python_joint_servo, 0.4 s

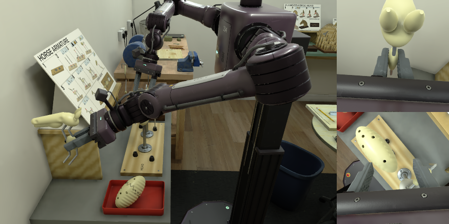R joints 104 48 -104 127 -60 -6 -63, 433 -73 253, 25 32 -91, 77 -64 -1, 68. L joints 121 72 -144 117 -8 -46 -66, 611 352 294, 89 17 -42, 19 -98 0, 14. Torso joints 894. Base. Camera 390 921 705, -6 -87 -49, -100 6 2
right.servo_j([1.806, 0.843, -1.815, 2.208, -1.049, -0.104, -1.095])
right.gripper.move(0.068)
left.servo_j([2.116, 1.261, -2.520, 2.037, -0.132, -0.803, -1.158])
left.gripper.move(0.014)
torso.move(0.894)
base.move(0.000, 0.000, 0.000)

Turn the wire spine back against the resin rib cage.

right.servo_j([1.838, 0.822, -1.779, 2.250, -1.168, -0.165, -0.741])
right.gripper.move(0.065)
left.servo_j([2.116, 1.262, -2.520, 2.038, -0.132, -0.804, -1.159])
left.gripper.move(0.000)
